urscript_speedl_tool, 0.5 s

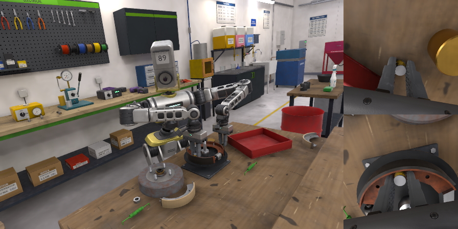R 69 472 894, 0 100 0, -71 0 71, 21. L 254 550 1144, 0 100 0, -70 0 71, 17. Base. Camera 567, -3 28 96, 99 10 0

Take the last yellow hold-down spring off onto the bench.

speedl(in_tool([0.003, -0.004, -0.037, 0.00, 0.00, -0.01]), a=5) # right
rq_move(255) # right
speedl(in_tool([0.000, 0.000, 0.000, 0.00, 0.00, 0.00]), a=5) # left
rq_move(255) # left
set_base([0.000, 0.000, 0.000])
